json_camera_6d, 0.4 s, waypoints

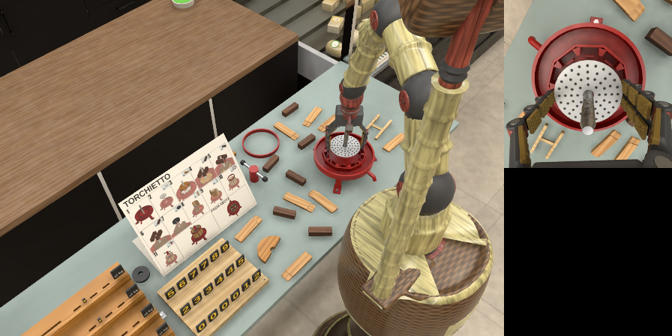R 342 -83 1748, 6 65 76, -99 -4 11, 107. Base. Camera 1415, -5 -65 -76
{"arm": {"position": [0.342, -0.083, 1.748], "rotation": [-0.099, 0.761, -0.641, -0.993, -0.036, 0.111], "gripper": 0.107}, "base": [0.000, 0.000, 0.000]}

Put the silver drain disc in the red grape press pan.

{"arm": {"position": [0.344, -0.063, 1.769], "rotation": [-0.098, 0.765, -0.637, -0.993, -0.037, 0.109], "gripper": 0.119}, "base": [0.000, 0.000, 0.000]}
